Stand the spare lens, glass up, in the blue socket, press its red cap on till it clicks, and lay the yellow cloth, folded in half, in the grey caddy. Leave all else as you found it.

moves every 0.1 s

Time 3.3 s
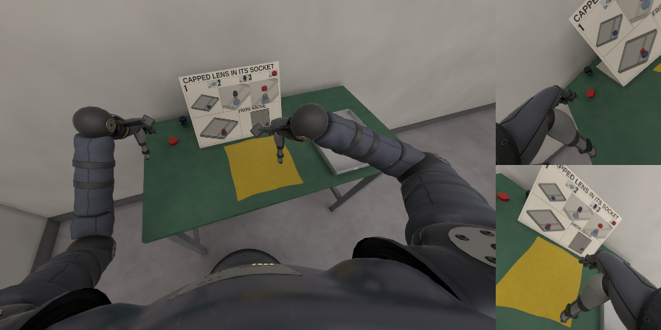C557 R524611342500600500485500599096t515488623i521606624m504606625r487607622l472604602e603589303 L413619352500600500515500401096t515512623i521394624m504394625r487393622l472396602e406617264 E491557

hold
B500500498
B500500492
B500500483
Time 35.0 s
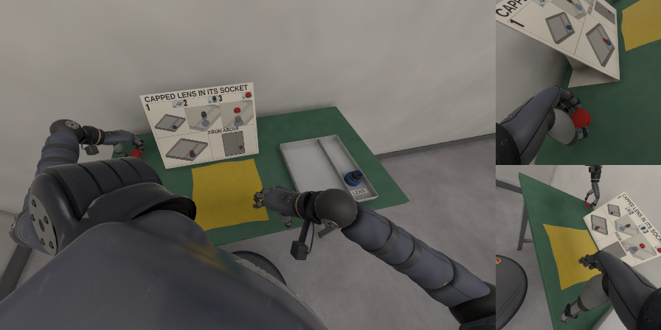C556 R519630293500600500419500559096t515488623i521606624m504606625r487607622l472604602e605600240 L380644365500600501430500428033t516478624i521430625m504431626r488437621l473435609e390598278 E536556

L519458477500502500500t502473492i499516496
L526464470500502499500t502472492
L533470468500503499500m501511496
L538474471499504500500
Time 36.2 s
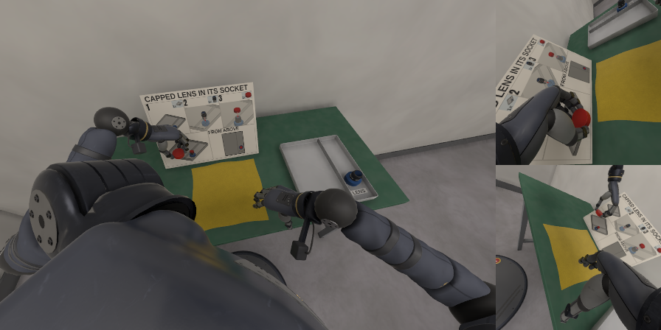C556 R519629293501600500419500559096t515488623i521606624m504606625r487607622l472604602e605600240 L439626350499600500421499439033t515478624i522430626m504431626r488437621l473435609e391600266 E536556

L555504505500504499500t502476493i499515496m500510496
L555504506501503499500
L554504505501503500500
L554504505500503500500
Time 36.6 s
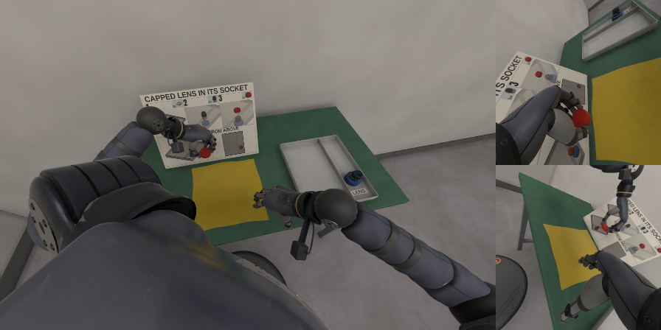C556 R519629293501600500419500559096t515488623i521606624m504606625r487607622l472604602e605600240 L463628352499600500418499443033t516478624i521430626m503431625r488437621l473435609e392601281 E536556

L555504505500503499500
L555504505500503499500t502475493
L555504505500503499500
L555504505500503499500
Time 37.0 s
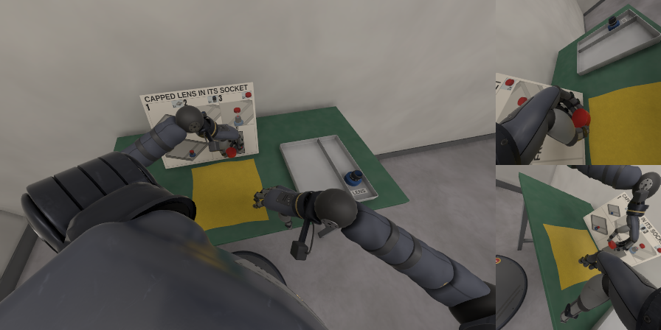C556 R519629293501600500419500559096t515488623i521606624m504606625r487607622l472604602e605600240 L488630354499600500415500447033t516478624i521430626m503431625r488437621l473435609e400603300 E536556

L555504506501503499500
L556503505501503499500e547521529
L556503504500503500500e553522524
L556503503500503500500
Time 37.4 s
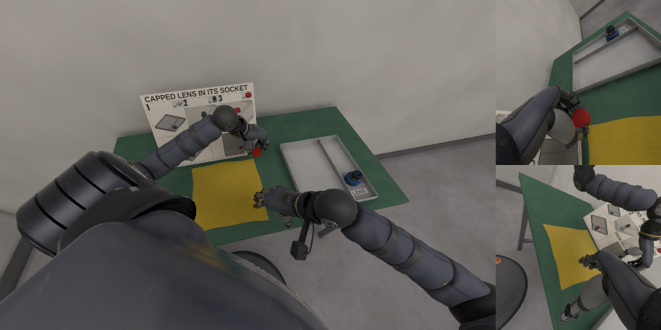C556 R519630293501600500419500559096t515488623i521606624m504606625r487607622l472604602e605600240 L512632356499600500413499451033t516478624i521430626m503431625r488437621l473435609e420611314 E536556

L556502500500503499500
L556501498500503499500
L555501496500503499500
L555500494501503500500
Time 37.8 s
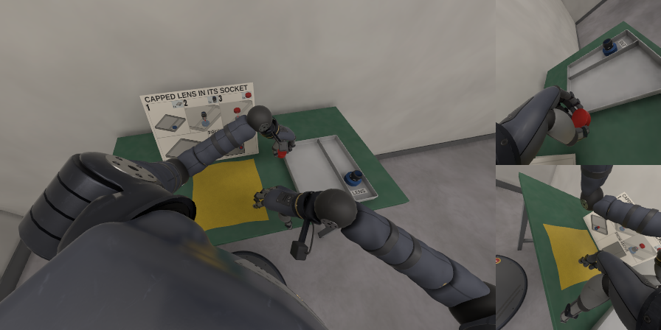C556 R519630293501600500419500559096t515488623i521606624m504606625r487607622l472604602e605600240 L536633355500600500411500455033t516478624i521430626m503431625r488437621l473435609e443616321 E536556

L554499492501503500500
L554498490500503499500
L554497488500503499500
L553497487500503499500
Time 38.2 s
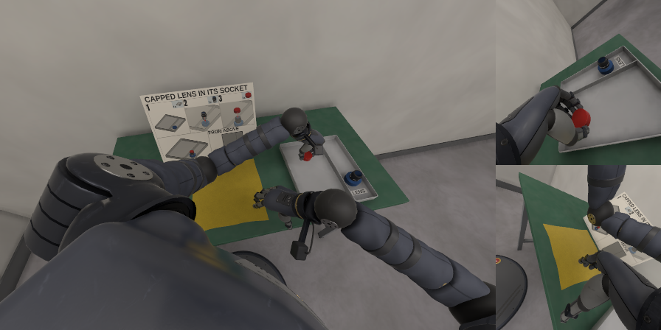C556 R519630293501600500419500559096t515488623i521606624m504606625r487607622l472604602e605600240 L560632351500600500409500459033t516478624i521430626m503431625r488437621l473435609e465615323 E536556

L553497486500503500500
L553497486501503500500e542483506
L553496486501503499500e537475513
L553496487500503499500e539476506
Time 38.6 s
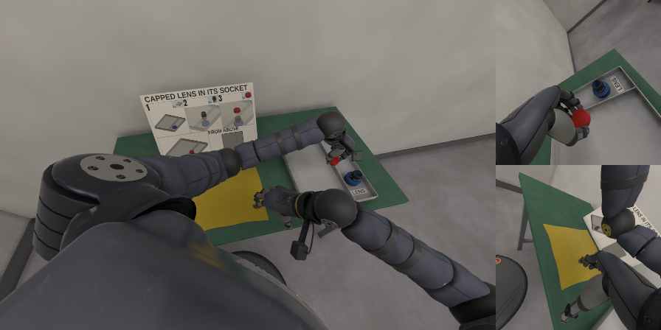C556 R519630293501600500419500559096t515488623i521606624m504606625r487607622l472604602e605600240 L584630345499600501407500463033t516478624i521430626m503431625r488437621l473435609e484608325 E536556

L553497487500503499500e544479495
L552499486500503499500e544480489
L547507487500503499500e537477493
L538517490e528476498
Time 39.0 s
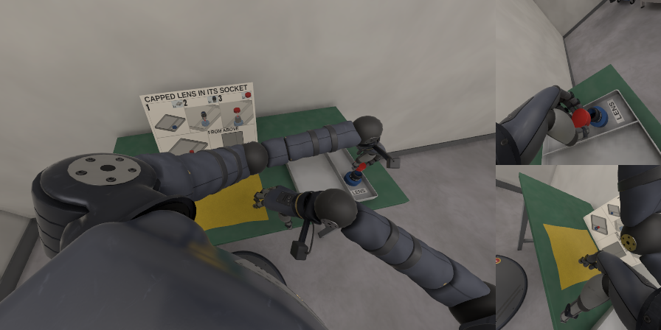C556 R519629293500600500419500559096t515488623i521606624m504606625r487607622l472604602e605600240 L606632339499600500405499468033t516478624i521430626m503431625r488437621l473435609e503598323 E536556

L521521496500501499500e514484501
L507520500e503493502
L500513501e498499502
hold
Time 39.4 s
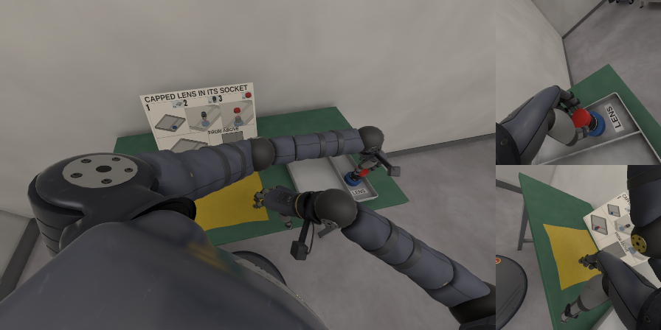C556 R519630293500600500419500559096t515488623i521606624m504606625r487607622l472604602e605600240 L610639338500600500405500468033t516478624i521430626m503431625r488437621l473435609e507593323 E536556

L499501500
hold
hold
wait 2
L499500499
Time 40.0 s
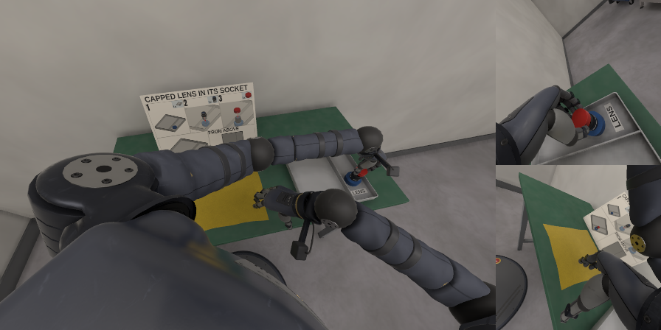C556 R519630293500600500419500559096t515488623i521606624m504606625r487607622l472604602e605600240 L609639338500600500405500468033t516478624i521430626m503431625r488437621l473435609e506593323 E536556

hold
hold
hold
L500504500
L500508500t501475493i499516496m501510497e500498502
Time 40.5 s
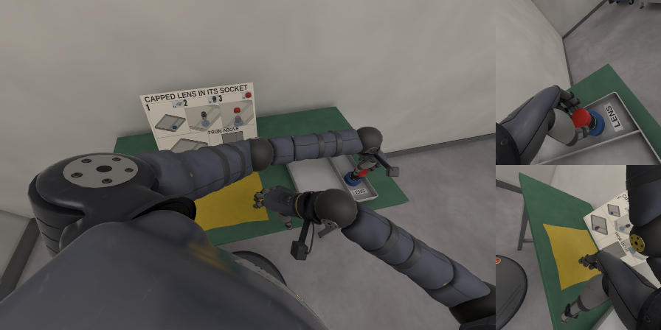C556 R519630293500600500419500559096t515488623i521606624m504606625r487607622l472604602e605600240 L609640338500600500405500468033t516478624i521430626m503431625r488437621l473435609e506594323 E536556

L500508500e500496504
L500506501e500497503
L500506500e500498502
L500505500e500498502
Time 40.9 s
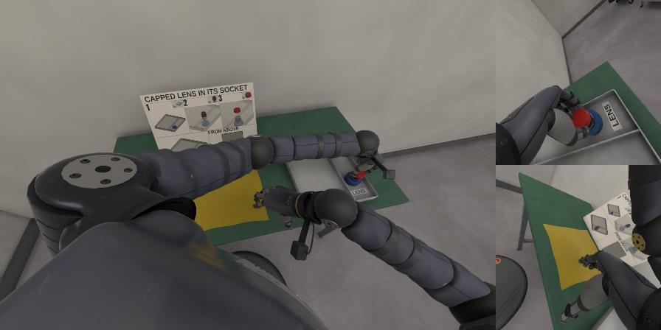C556 R519629293500600500419500559096t515488623i521606624m504606625r487607622l472604602e605600240 L609643338500600500405500468033t515478624i521430626m504430626r488437621l473435609e506592324 E536556

L499503501
hold
L500501500t501476494i499515496
hold
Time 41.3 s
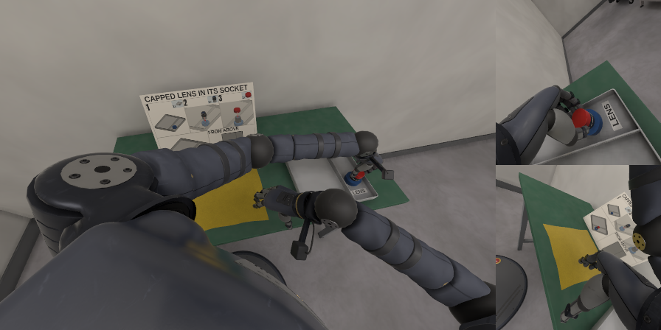C556 R519629293500600500419500559096t515488623i521606624m504606625r487607622l472604602e605600240 L609644338500600500405500468033t515478624i521430626m504430626r488437621l473435609e506592324 E536556

Lt501482496i499512497m501508498
Lt500494499i500504499m500503499
Lt500501500i500499500m500499500r500499500l500499500
Lt500502500i500497500m500498500r500497500l500497500
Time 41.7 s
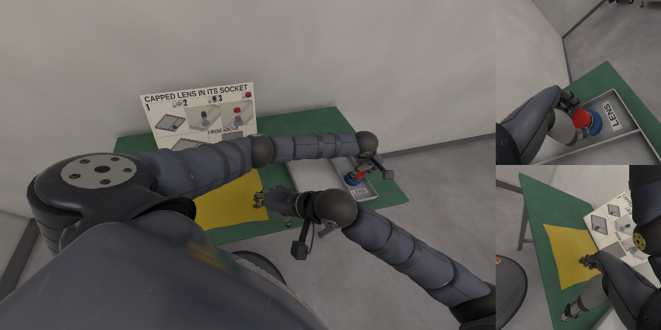C556 R519629293500600500419500559096t515488623i521606624m504606625r487607622l472604602e605600240 L609644338500600500405500468035t515480624i521429626m504430626r488437621l473435609e506592324 E536556

Lt500502500i500496500m500496500r500496500l500496500
Lt500503500i500496500m500496500r500495500l500495500
Lt500508500i500491500m500490500r500485500l500484500
Lt500507500i500493500r500485500
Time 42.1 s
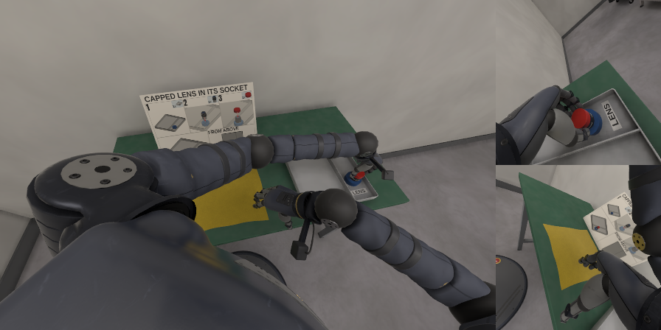C556 R519629293500600500419500559096t515488623i521606624m504606625r487607622l472604602e605600240 L609644338500600500405500468045t515484624i521423626m504424626r487430622l472427609e506592324 E536556

Lt500504500
L500499500m500499499
Ll500499500
Ll500499500
L500499500
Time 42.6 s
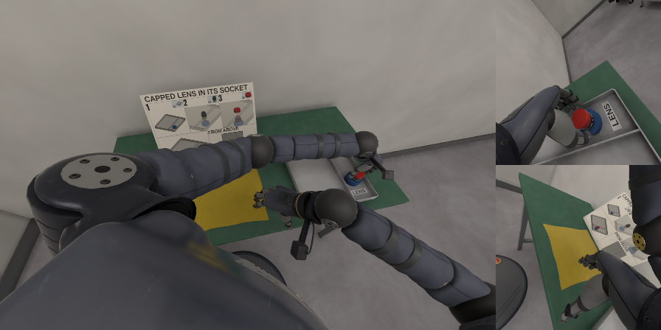C556 R519629293500600500419500559096t515488623i521606624m504606625r487607622l472604602e605600240 L609644338500600500405500468054t515488624i521419626m504419625r487419621l472416609e506592324 E536556

L500493500e500493505
L500487500e499488509
L499486500e499490508
L498489499
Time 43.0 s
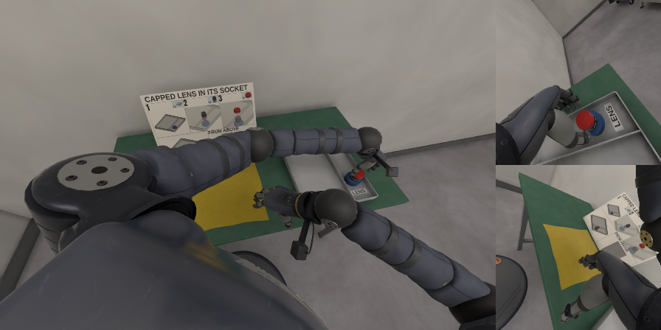C556 R519630293500600500419500559096t515488623i521606624m504606625r487607622l472604602e605600240 L609639338500600500405500468054t515488624i521419626m504419625r487419621l472416609e506589327 E536556

L491495496
L484500494
L482502494
L484502495
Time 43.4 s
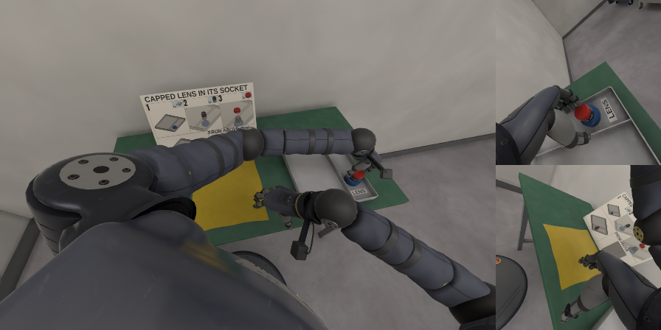C556 R519630293500600500419500559096t515488623i521606624m504606625r487607622l472604602e605600240 L603639336501600501405501468054t515488624i521419626m504419625r487419621l472416609e500591330 E536556

L490501497
L497501498
hold
hold
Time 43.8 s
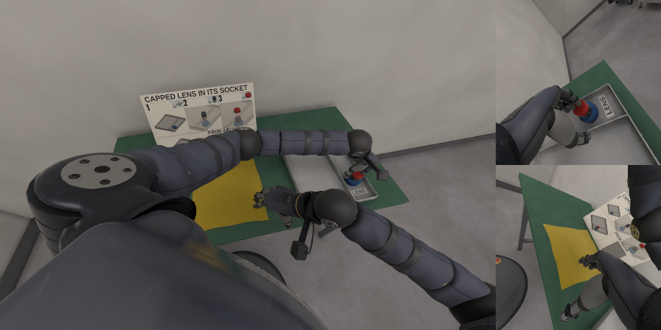C556 R519630293500600500419500559096t515488623i521606624m504606625r487607622l472604602e605600240 L601639335500600500405500468054t515488624i521419626m504419625r487419621l472416609e497592331 E536556

L500504500
L500507500
L500508500
L500508500
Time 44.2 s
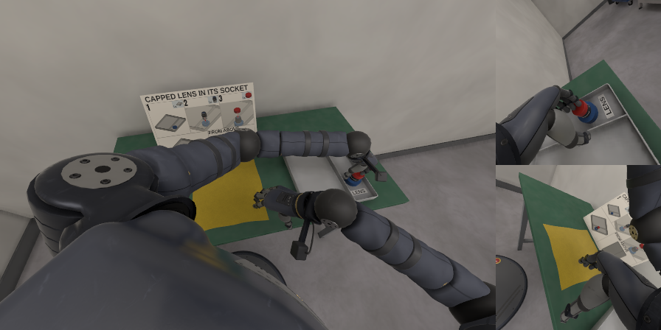C556 R519630293501600500419500559096t515488623i521606624m504606625r487607622l472604602e606600240 L602641335501600501405501468053t515488624i521419625m504419625r487419621l472416609e498593331 E536556

L499511500m500499501
L499513501i499499500
L499515501
L498516501
